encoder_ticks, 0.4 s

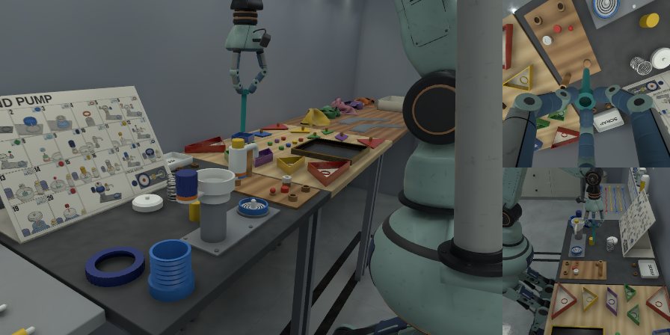R joints 10 7 97 1 65 -45, 434 -76 283, 0 -1 -100, 82 57 -1, 20, tips 0 -19 146, 15 9 146, -15 9 146. Torso joints 214. Base. Camera -79 701 376, 50 -81 -31, -84 -54 4
2160,2130,3157,2062,2793,1535,20,0,-19,146,15,9,146,-15,9,146,214,0,0,2048

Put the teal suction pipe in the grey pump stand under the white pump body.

1997,2042,3238,2036,2800,1595,5,0,-12,143,6,4,141,-6,4,141,213,0,0,2048
